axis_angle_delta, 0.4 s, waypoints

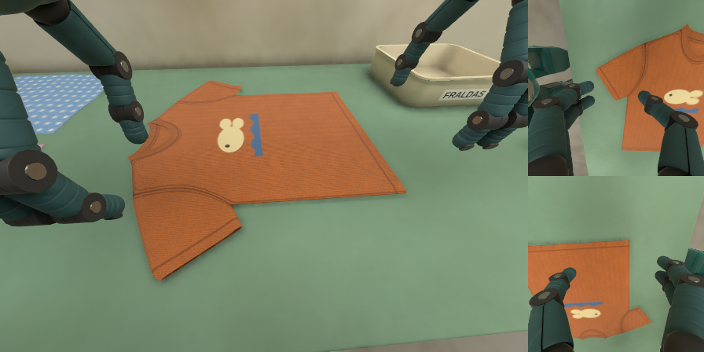R 392 -190 133, -1 0 -100, -100 -7 1, 115, tips 0 -67 146, 12 65 147, -12 65 147. L 292 116 134, 0 0 -100, 100 7 0, 62, tips 0 41 146, 12 -39 147, -12 -39 147. Base. Head 0 49. Camera 186 0 235, 66 0 -75, 0 -100 0

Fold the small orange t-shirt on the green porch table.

right position: 0.1 0.6 -3.5; rotation: 0.12 -0.99 0.00 0.5; gripper: 8.8; thumb: 0.0 1.2 0.0; index: 0.0 -1.7 0.0; middle: 0.0 -1.7 0.0
left position: -0.1 0.2 -3.5; gripper: 4.3; thumb: 0.0 -0.9 0.0; index: 0.0 0.8 0.0; middle: 0.0 0.8 0.0
base: 0.0 0.0 0.0
